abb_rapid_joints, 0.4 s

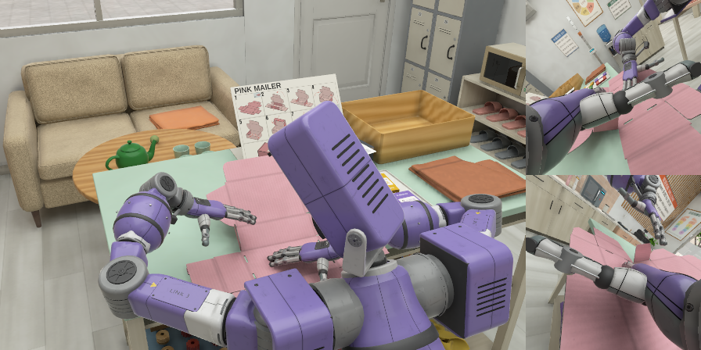R joints 115 57 -93 136 46 -44 40, 441 -40 785, 14 15 -98, 58 79 21, 96, tips 122 1 31, 26 144 96, 1 155 99, -20 145 98. L joints 123 51 -76 82 128 -76 -62, 556 158 896, 0 -19 -98, 2 98 -19, 96, tips 122 -1 31, 27 -142 99, 5 -151 104, -18 -144 99. Torso joints 255. Base. Camera -485 450 1679, 81 -32 -48, -37 -93 -1
T_ROB_R: MoveAbsJ [114.9,56.7,-92.9,135.9,46.2,-44.5,39.8], vmax, fine, tool0;
T_ROB_R: g_MoveTo 96.0;
T_ROB_R: Set_thumb [121.7,0.7,31.2];
T_ROB_R: Set_index [26.3,144.5,95.7];
T_ROB_R: Set_middle [1.4,155.3,99.0];
T_ROB_R: Set_ring [-20.3,144.6,97.6];
T_ROB_L: MoveAbsJ [123.3,50.7,-76.5,81.8,127.9,-76.2,-61.8], vmax, fine, tool0;
T_ROB_L: g_MoveTo 96.0;
T_ROB_L: Set_thumb [121.8,-1.2,31.2];
T_ROB_L: Set_index [26.8,-141.8,98.8];
T_ROB_L: Set_middle [4.6,-151.0,104.4];
T_ROB_L: Set_ring [-18.2,-144.3,98.6];
Set_torso [255.4];
Set_base [0.0,0.0,0.0];

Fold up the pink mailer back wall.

T_ROB_R: MoveAbsJ [119.9,55.5,-92.2,136.2,55.4,-50.5,39.7], vmax, fine, tool0;
T_ROB_R: Set_thumb [122.4,0.8,31.8];
T_ROB_R: Set_index [27.2,133.3,106.9];
T_ROB_R: Set_middle [10.7,144.6,110.0];
T_ROB_R: Set_ring [-9.9,132.8,108.5];
T_ROB_L: MoveAbsJ [119.5,66.5,-75.3,95.0,132.2,-74.8,-64.8], vmax, fine, tool0;
T_ROB_L: Set_thumb [121.7,-0.9,31.5];
T_ROB_L: Set_index [26.9,-141.9,98.7];
T_ROB_L: Set_middle [4.8,-151.2,104.2];
T_ROB_L: Set_ring [-18.1,-147.2,94.9];
Set_base [0.2,0.1,0.0];
